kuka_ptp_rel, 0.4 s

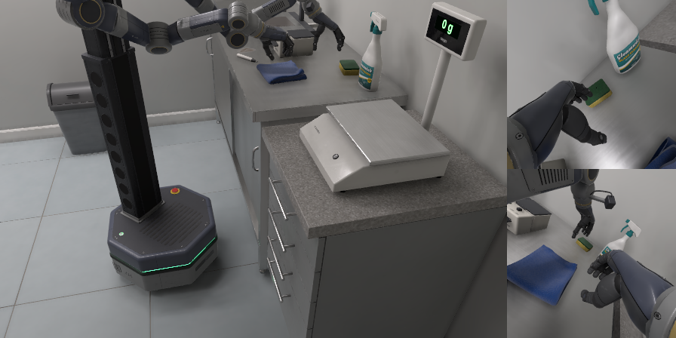R joints -82 61 59 69 -18 -61 -32, 434 320 1035, 7 30 -95, 56 78 29, 36, tips 15 21 124, 21 72 125, 4 72 125, -12 73 121, -28 75 109. L joints 57 48 -18 71 24 -80 -4, 519 575 999, 6 -7 -100, -86 -51 -1, 84, tips 15 3 124, 21 -96 126, 4 -96 126, -12 -97 122, -28 -97 106. Torso joints 643. Camera 1133 -931 1558, -44 68 -59, 84 54 -1

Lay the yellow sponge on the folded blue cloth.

R: PTP_REL {A1 -3.40, A2 -2.78, A3 -1.70, A4 14.27, A5 -4.65, A6 -11.18, A7 0.65}
R: GRIP(36.1)
L: PTP_REL {A1 -7.67, A2 13.03, A3 -1.01, A4 -23.63, A5 -5.05, A6 9.99, A7 4.07}
L: GRIP(83.5)
